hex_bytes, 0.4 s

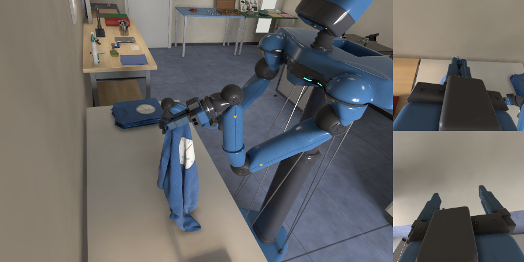R -82 920 1140, 0 100 0, -33 0 95, 94. L -37 495 691, -87 47 -17, -19 -1 98, 11. Base. Camera 1061, 6 60 80, 99 -10 0

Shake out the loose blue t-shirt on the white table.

800800800800800800000C208BB6717C19F4818F19800800800
